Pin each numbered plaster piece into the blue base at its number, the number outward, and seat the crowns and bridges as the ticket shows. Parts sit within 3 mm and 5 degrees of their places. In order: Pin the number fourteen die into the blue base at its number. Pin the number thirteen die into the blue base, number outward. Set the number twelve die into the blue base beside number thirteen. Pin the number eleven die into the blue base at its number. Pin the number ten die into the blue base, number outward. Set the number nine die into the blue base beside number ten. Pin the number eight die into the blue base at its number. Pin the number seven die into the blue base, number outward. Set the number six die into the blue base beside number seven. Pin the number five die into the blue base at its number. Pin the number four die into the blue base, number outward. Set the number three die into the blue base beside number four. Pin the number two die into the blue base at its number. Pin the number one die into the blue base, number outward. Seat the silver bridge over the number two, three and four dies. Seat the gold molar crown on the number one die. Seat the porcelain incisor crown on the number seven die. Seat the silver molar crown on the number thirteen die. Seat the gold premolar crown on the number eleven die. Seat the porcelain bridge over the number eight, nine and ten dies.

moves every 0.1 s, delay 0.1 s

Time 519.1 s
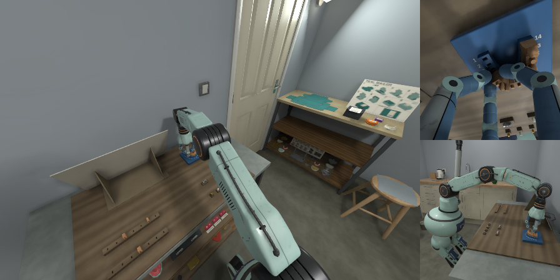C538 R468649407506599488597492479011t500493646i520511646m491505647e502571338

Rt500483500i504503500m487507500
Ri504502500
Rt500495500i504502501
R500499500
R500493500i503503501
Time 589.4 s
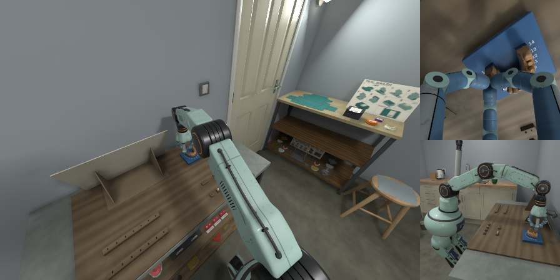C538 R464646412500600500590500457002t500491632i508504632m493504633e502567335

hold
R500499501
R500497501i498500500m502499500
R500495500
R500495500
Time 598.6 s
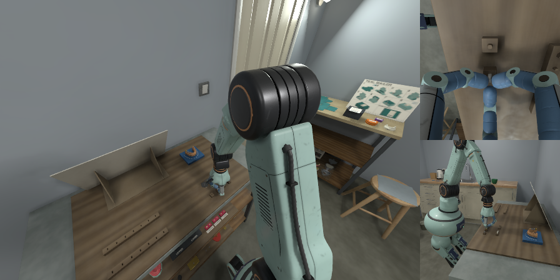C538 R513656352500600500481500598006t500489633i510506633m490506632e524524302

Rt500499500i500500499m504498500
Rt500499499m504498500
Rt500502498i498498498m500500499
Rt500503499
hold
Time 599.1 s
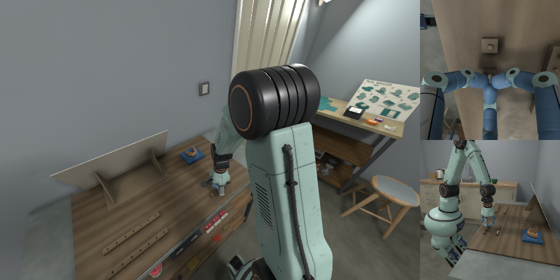C538 R513657351500600500481500598003t500489633i509506632m494504632e524524302

hold
hold
R500500500
R500499500
R500498501
R500497501
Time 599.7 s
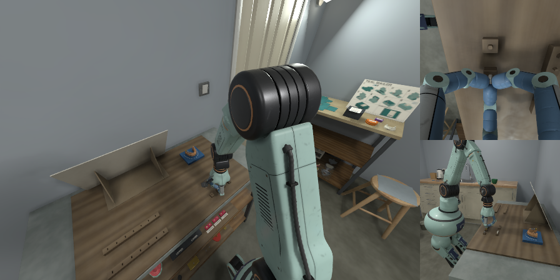C538 R513656351500600500481500598003t500490633i509506633m493504632e524524302

R500495500
R500494500
R500495500
R500495500
R500495500
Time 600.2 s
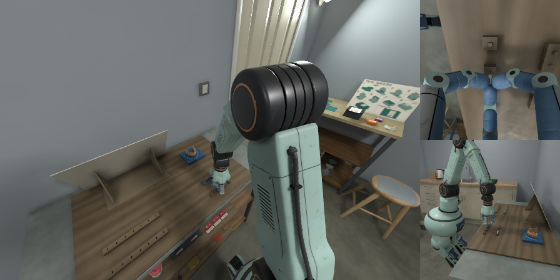C538 R513654351500600500481500598003t500490633i509507633m493504632e525523300

R500497500
hold
hold
R500493501
R499485502
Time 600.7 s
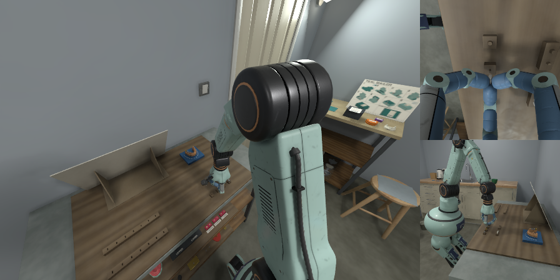C538 R513652351500600500481500598003t500490633i509507633m493504632e525522299

R496479506
R493478510500501500500
R490486516
R486494522500502500500
R482499528500503500500
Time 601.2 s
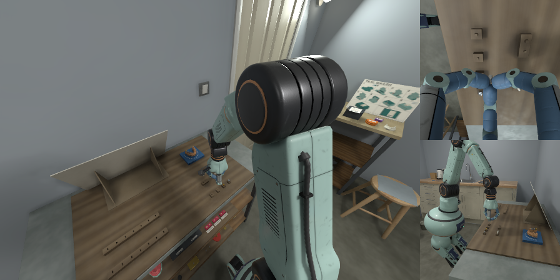C538 R509643357500600500483500598003t500490633i509507633m493504632e526520296

R480500531500503500500
R480501532500503500500
R480501531501503500500
R480501530501503500500
R481500529501503500500
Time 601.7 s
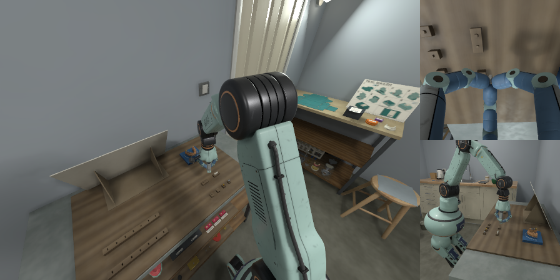C538 R498643374500600500489500599003t500490633i509507633m493504632e521527307

R482500529501503501500
R482500528501503501500
R482500527501503500500
R483501526501503500500
R484501525501503501500
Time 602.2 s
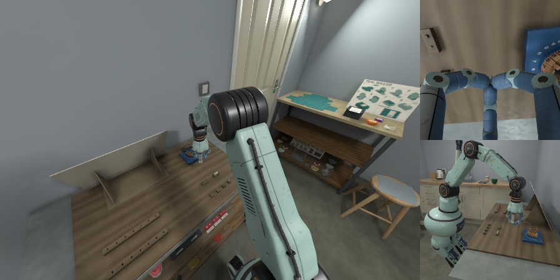C538 R488643389500600500495500600003t500490633i509507633m493504632e515537318

R485500525501503501500
R485500523501503500500
R486500521501503500500
R488500519500503500500
R490500516500502500500
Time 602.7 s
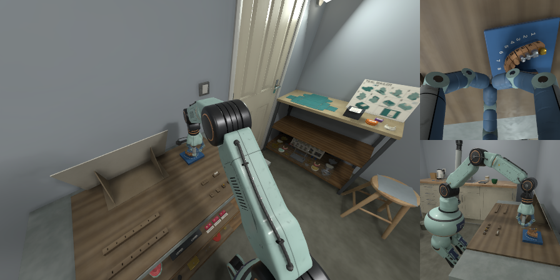C538 R480643402500600501501499600003t500490633i509507633m493504632e511547326

R492501512501501501500
R494501509501501501500
R497501505
R498502502500501500500
R499502501
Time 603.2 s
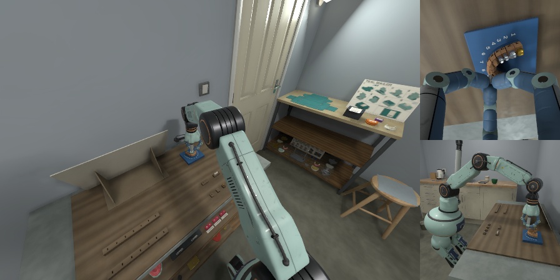C538 R476643407500600501503499600003t500490633i509507633m493504632e509554331

R500502501
hold
hold
hold
R500501500500499500500
R501503500500497500500
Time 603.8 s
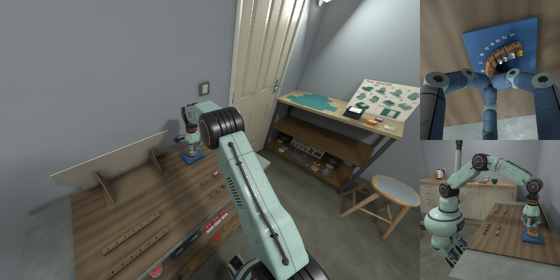C538 R476644408499600501503499600003t500490633i509507633m493504632e509554331

R501505501500496500500
R500505500
R500504500
R500502500
R500502500
